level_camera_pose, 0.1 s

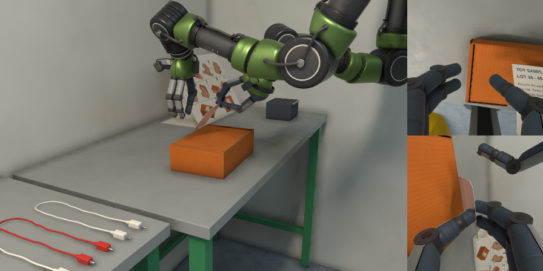R 54 205 1054, -78 50 38, -45 -87 21, 0, tips 0 -6 144, 12 5 146, -12 5 146. L -56 214 988, -3 100 -3, 43 4 90, 37, tips 0 28 145, 12 -26 146, -12 -26 147. Base. Camera 387, 0 28 96, 100 1 0
R514551513422550538455413521000t500500500i500500500m500500500 L486554497497600497543504590037t500500500i500500500m500500500 B500500500

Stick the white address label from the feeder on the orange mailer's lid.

R511555515422550538455413521000t500517491i500484492m500480489 L487555500497600497543504590036m500499500
